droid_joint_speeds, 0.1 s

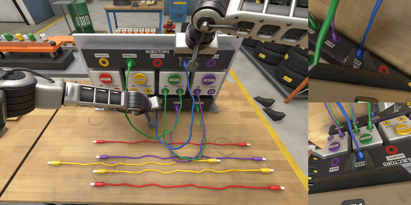R joints 99 33 -92 100 -112 80 -109, 550 -114 308, 53 -1 -85, 3 100 1, 25. L joints 78 18 -114 82 -138 34 -77, 551 -5 66, 52 -35 -78, 1 91 -41, 25. Torso joints 480. Base. Head 0 46. Camera 121 0 555, 69 0 -72, 0 -100 0

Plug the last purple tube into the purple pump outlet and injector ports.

[0.12, 0.31, 0.03, 0.54, -0.01, 0.37, 0.68, 0.77, 0.16, 0.19, 0.19, 0.88, -0.23, 0.99, 0.64, 0.77, 0.000, 0.000, 0.000, 0.00, 0.00, 0.00]
